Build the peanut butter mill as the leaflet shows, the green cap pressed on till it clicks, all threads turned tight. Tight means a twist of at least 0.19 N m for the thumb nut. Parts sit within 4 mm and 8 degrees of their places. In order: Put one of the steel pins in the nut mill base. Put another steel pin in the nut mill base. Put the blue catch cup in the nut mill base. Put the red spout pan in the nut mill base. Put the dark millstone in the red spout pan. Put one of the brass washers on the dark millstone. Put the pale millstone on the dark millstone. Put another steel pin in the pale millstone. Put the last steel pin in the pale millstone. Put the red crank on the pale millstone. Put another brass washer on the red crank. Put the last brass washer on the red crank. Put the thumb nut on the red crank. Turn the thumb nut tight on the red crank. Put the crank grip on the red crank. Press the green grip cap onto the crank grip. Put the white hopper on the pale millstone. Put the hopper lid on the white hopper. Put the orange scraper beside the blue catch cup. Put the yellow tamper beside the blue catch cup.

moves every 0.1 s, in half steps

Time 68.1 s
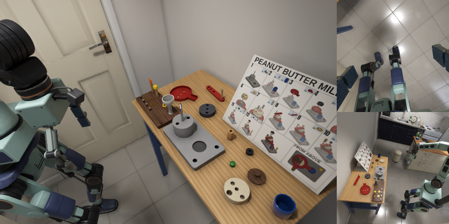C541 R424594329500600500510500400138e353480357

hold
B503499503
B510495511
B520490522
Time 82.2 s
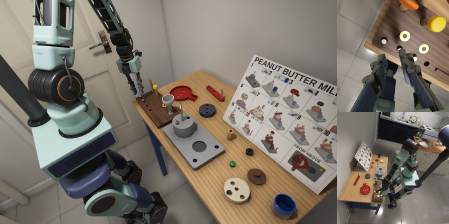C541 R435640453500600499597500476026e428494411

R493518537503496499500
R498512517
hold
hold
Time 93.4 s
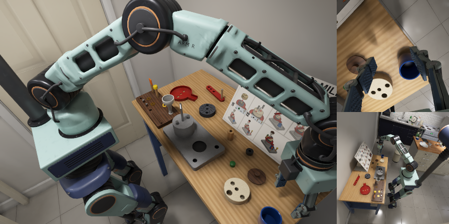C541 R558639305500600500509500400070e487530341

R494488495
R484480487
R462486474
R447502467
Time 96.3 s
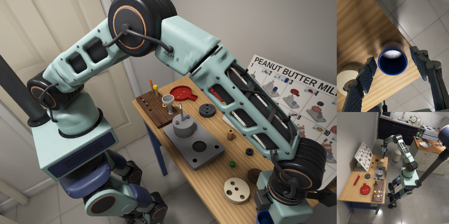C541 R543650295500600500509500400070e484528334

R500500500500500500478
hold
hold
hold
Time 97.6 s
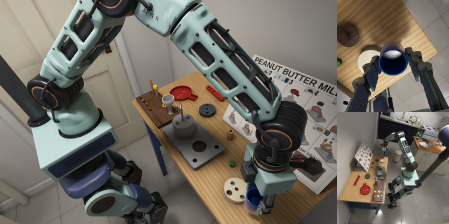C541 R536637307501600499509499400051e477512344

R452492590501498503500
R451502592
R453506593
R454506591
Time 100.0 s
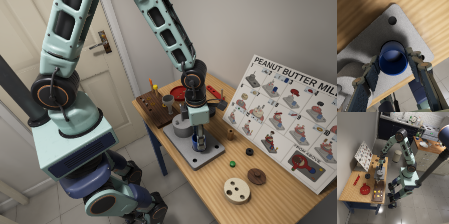C541 R505645365500600500511500401051e464497373

R500508500
R500508500
R500504500
R500500500
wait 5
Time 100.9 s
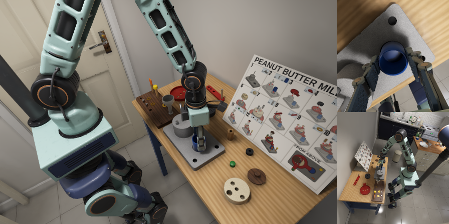C541 R505646365500600500511500401051e465498373

R500500500500500500511
hold
hold
hold
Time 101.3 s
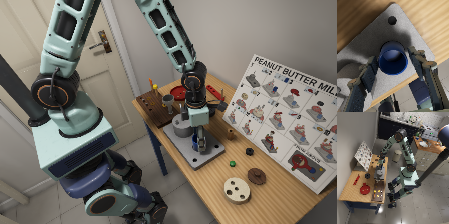C541 R505646365500600500511500401063e465498373

R500498500
R500486500
R499470502
R500444504
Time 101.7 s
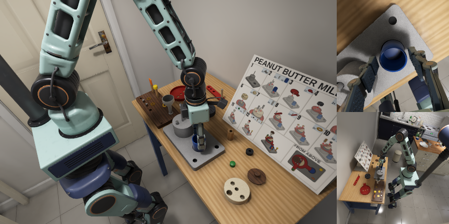C541 R505641366500600500511500401063e463496373

R499424511
R496418534500502500500
R492426561500502500540
R488450581500502500540
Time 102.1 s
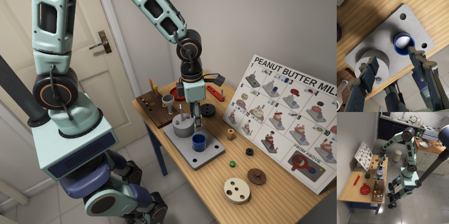C541 R504625375501600500510500401066e449488376

R486472594499502502540
R486490603499502502540
R487502605502502501540
R484510602502502501540
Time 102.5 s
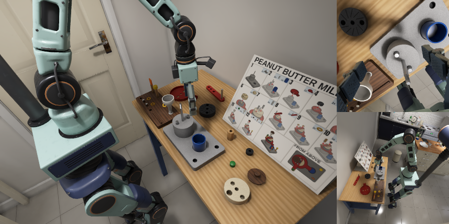C541 R501623397500600500508500400117e444487384

R484516602502502501528
R484520602
R487522601
R485524600501502498500
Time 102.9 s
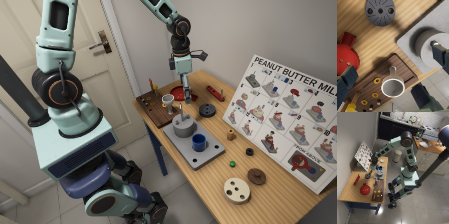C541 R497627419500600500507500400138e444491394

R484526602
R485526600502502501500
R486528598502502501500
R486534598
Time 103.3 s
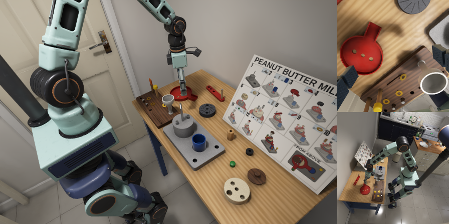C541 R494633441500600500505500400138e444498407

R485540596
R488550586503502499500
R490558578
R493560555
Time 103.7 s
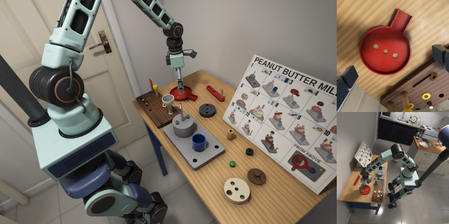C541 R491645459500600500504500400138e445508419

R496558534
R499544515
R500526504
R500512500
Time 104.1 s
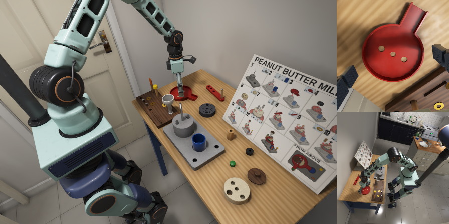C541 R491653462500600501504501400138e448516425

R500504500500502500500
hold
hold
R501508498
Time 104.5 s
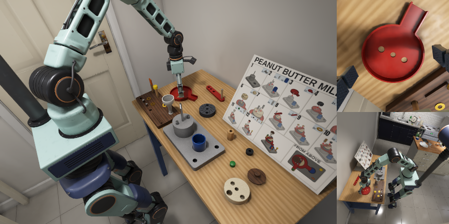C541 R491653462500600500503500400138e448516425

R501520498
R498530499
R497530501
R500524500
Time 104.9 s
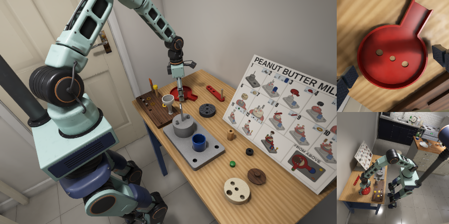C541 R490659462500600500504500400138e449519426

R502514501
R500508500
hold
hold
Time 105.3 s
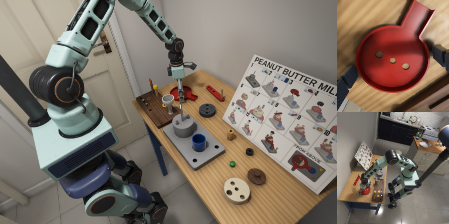C541 R490661462500600500504500400138e450521427

R500498500500498500480
hold
R500500500
hold
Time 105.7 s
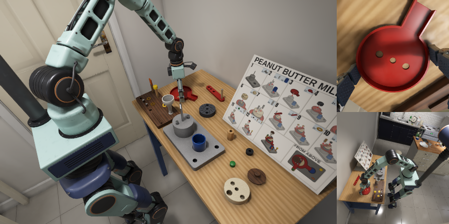C541 R490660462500600500504500400125e450521427

hold
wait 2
R500502500500502500490
hold
hold
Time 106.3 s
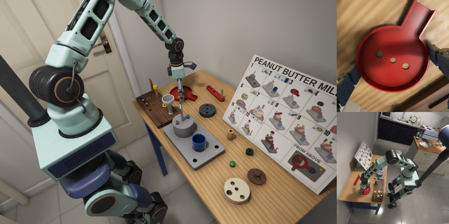C541 R490660462500600500504500400124e450521427

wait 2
R500488500
R499470497
R500442491500504500500
R501420480500506500500
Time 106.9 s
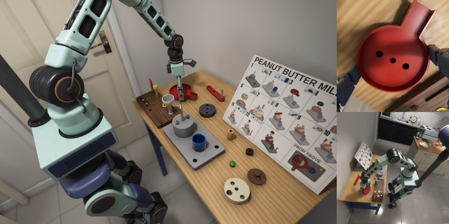C541 R490654461500600501502501400124e448516425

R500410464500508500500
R498412450500510500500
R500420437498510499500
R501426427497510501500
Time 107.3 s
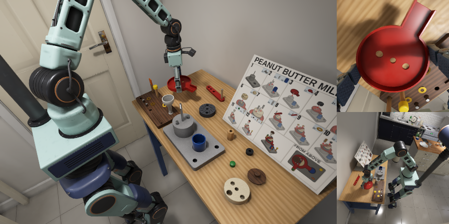C541 R490636451501600501496501400124e442502414

R500434420499512502500
R501440413499512502500
R500450411497512501500
R502454407497512501500
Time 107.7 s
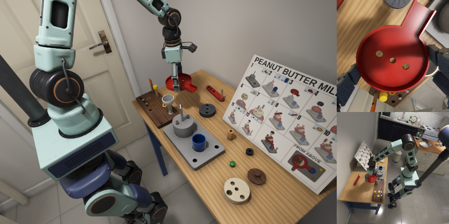C541 R491623433500600501487501401124e437491400

R501456404500512500500
R500458403500512500500
R500458403497512501500
R500460406497510501500
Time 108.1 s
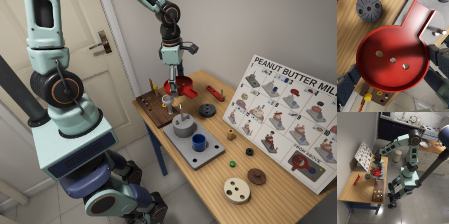C541 R491614412501600501478501402124e432483386

R502468407497510501500
R501480409497508501500
R502500425500506500500
R502518447500506500500
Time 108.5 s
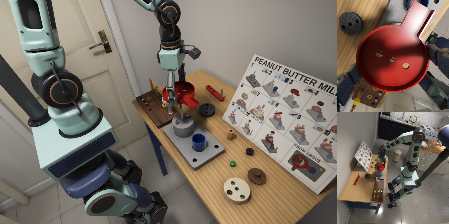C541 R491609393500600501472501404124e428480377

R501526471
R501522489
R499512497498500499500
hold
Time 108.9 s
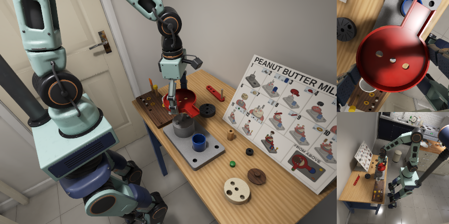C541 R491614389500600501470501404124e431481378

hold
hold
R502504501
R502510501
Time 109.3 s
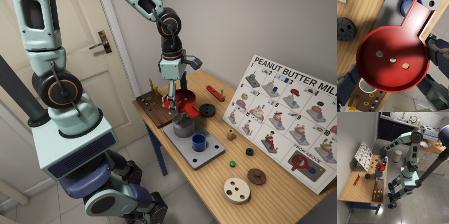C541 R492615389500600500470501404124e431481378

R500518500
R498524499
R500530500
R502536501
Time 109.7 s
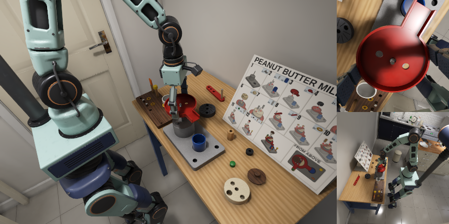C541 R492621389500600501470501405124e435483381

R500538500
R498538499
R498538499
R500538500
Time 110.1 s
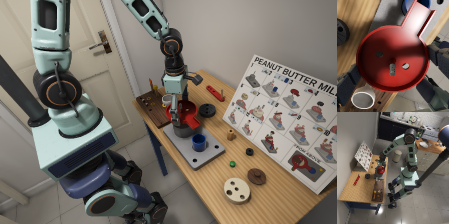C541 R492630389500600500470501405124e442486385

R500532500
R500526500
R500518500
R500510500
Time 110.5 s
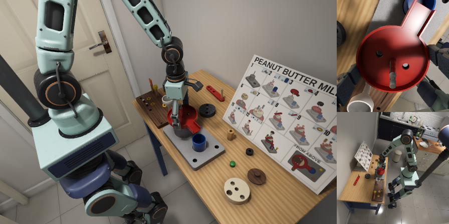C541 R492635389500600500470501404124e447489387

hold
hold
R500500500
R500504500
R500508500
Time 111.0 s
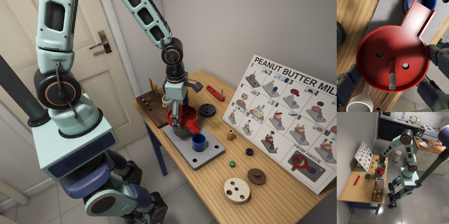C541 R492636389500600501470501405124e447490387

R500508500
R500508500
R500508500
R500510500
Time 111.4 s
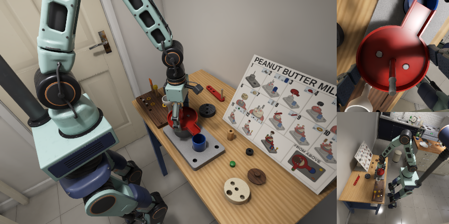C541 R492638389500600501470501405124e449491387

R500510500
R500508500
hold
R500498500
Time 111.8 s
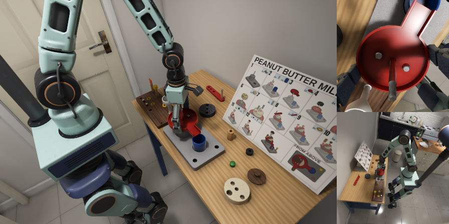C541 R492640389500600500470500404124e451492388

hold
hold
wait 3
R500500500500500500511
hold
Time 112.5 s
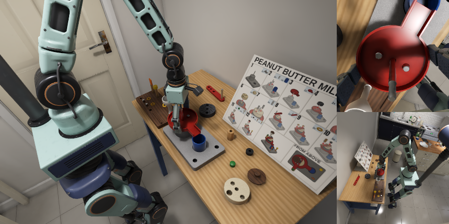C541 R492640389500600501470501405126e451492387

hold
hold
R500498500
R500486500
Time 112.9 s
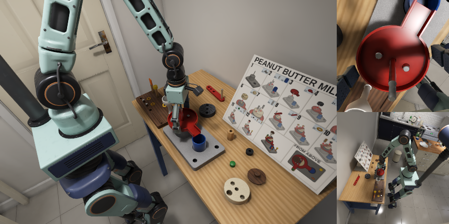C541 R492639389500600501470501405135e451492387

R502472501
R511458510500492500500
R525454526500480500500
R545468548499466502500
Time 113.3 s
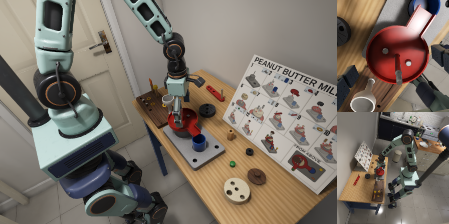C541 R494631391501600501477501403135e445489386

R567486567499454502500
R577506579500448500500
R578516580501444498500
R573532577501442498500
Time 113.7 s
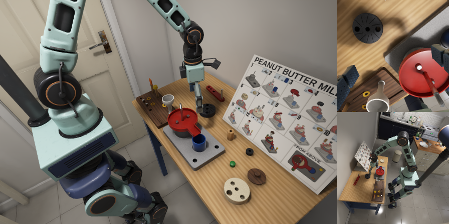C541 R509631408500600500515500401135e453495393

R566548569500446500461
R550560552501454498500
R531564531501466498500
R513552513503480499500
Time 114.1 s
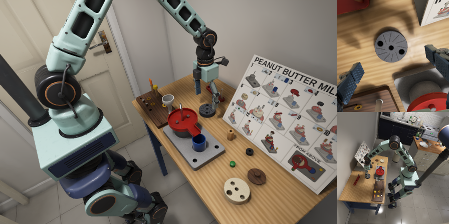C541 R520643419500600499547499412112e465508399

R505536503503488499500
R502516501
hold
hold
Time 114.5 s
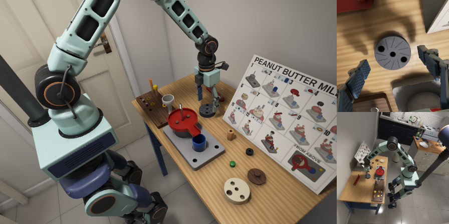C541 R521647420500600500552500415096e468511399

hold
R501510498
R498524499
R500534500
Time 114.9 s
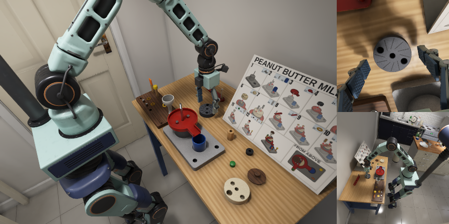C541 R521651420500600500552500414096e469512399

R500534500
R500528500
R500518500
hold
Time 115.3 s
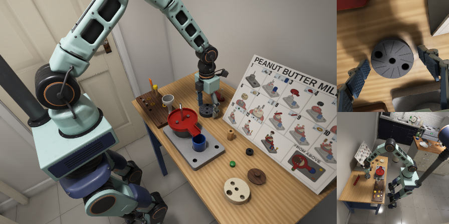C541 R521656419500600500552500414096e472516400

R500502500
R500500500501500498475
hold
hold
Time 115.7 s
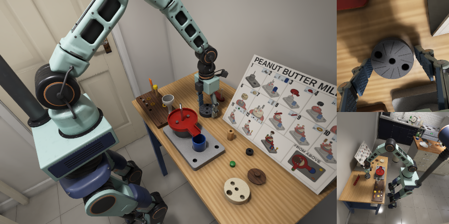C541 R521656419501600501552500414079e472516400

hold
hold
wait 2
R500500500498500499490
hold
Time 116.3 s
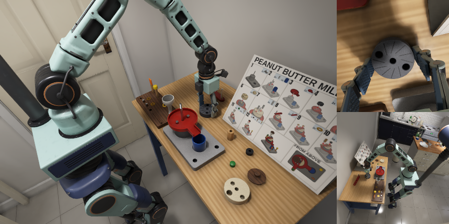C541 R521656420501600501552500414077e471516400

hold
hold
hold
R500486500500502500500
R498470499500506500500
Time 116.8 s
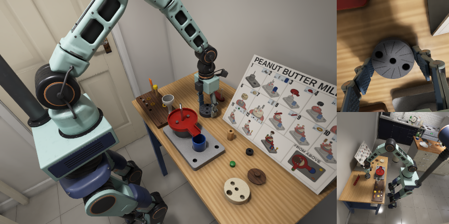C541 R521655419501600500551500414077e471515400

R498442499500512500500
R497418496500520500500
R493404492500526500500
R486400488500532500500
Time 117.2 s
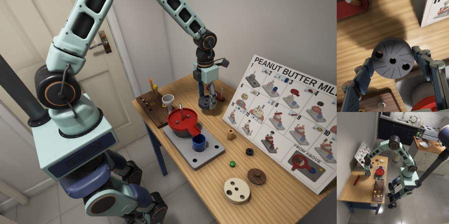C541 R520640419501600501539500408077e463505398

R480402481499536502500
R473404473499538502500
R465412462500538500500
R456422453500538500500
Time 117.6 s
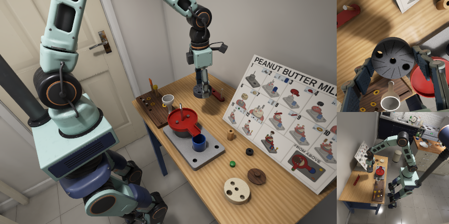C541 R514619413501600501512500401077e449493392

R446436443499540502500
R438452437499538502500
R435464434499534502500
R436472432499530502500
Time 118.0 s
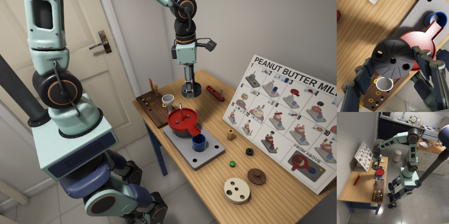C541 R502608399501600501484501401077e435483382

R445488441499524502500
R455502455497518501500
R475512474497510501500
R490514488500506500500
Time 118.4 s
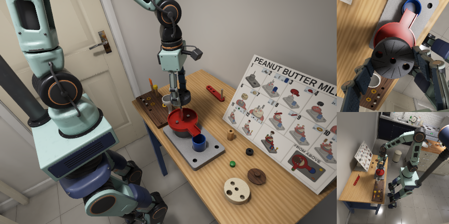C541 R492608389501600500470500405077e427480375

R497510496
hold
hold
hold
R500504500
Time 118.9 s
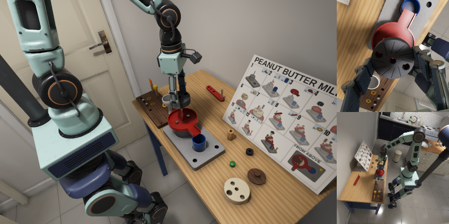C541 R492610389501600500469500405077e428480375

R500510500
R498518499
R500522500
R500530500
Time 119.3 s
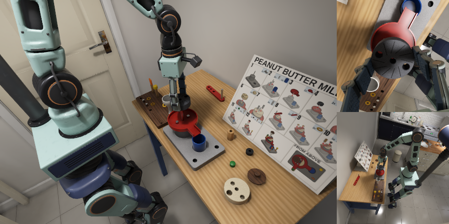C541 R492613389501600500469500405077e430481377

R500536500
R498538499
R500538500
R500538500
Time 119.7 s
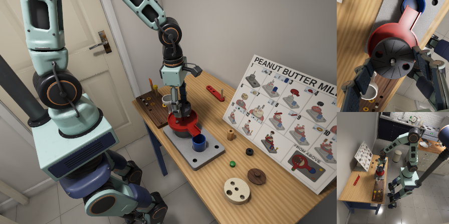C541 R492622389501600500469500405077e437484381

R501536498
R500530500
R500526500
R500518500
